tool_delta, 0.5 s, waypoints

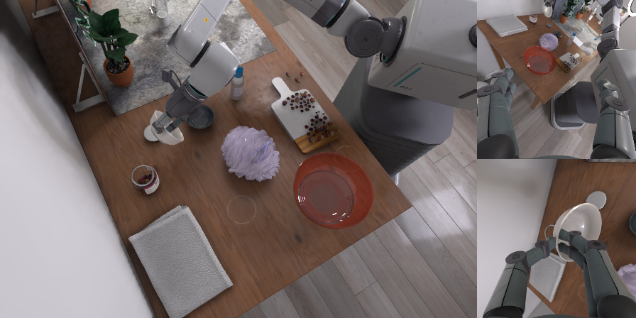R -139 732 409, -55 82 -15, 52 48 70, 0, tips 0 -7 144, 12 9 146, -12 8 146. L 613 548 215, -73 55 41, 29 -30 91, 126, tips 0 75 145, 12 -74 147, -12 -74 147. Camera 950, 6 91 41, 100 -6 0

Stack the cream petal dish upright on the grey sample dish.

R486546502470512439500t500528481i500475486m500476486 L500500500500500500500
